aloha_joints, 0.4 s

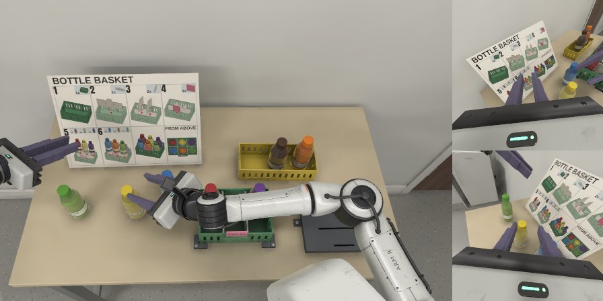R joints 96 -6 -93 83 -130 48 59, 526 274 983, 55 64 -54, 75 -66 0, 56. L joints 90 64 -71 52 -52 72 -60, 639 439 1049, 61 -61 -51, -71 -70 0, 22. Torso joints 276. Base. Camera 112 141 1812, 51 -10 -85, -15 -99 3
[1.574, 1.113, -1.236, 0.913, -0.910, 1.265, -1.039, 0.17, 1.679, -0.103, -1.615, 1.442, -2.260, 0.832, 1.028, 0.44, 0.276, 0.000, 0.000, 0.000]

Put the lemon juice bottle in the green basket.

[1.576, 1.110, -1.236, 0.899, -0.917, 1.257, -1.035, 0.17, 1.666, -0.186, -1.610, 1.328, -2.244, 0.798, 0.979, 0.44, 0.276, 0.000, 0.000, 0.000]
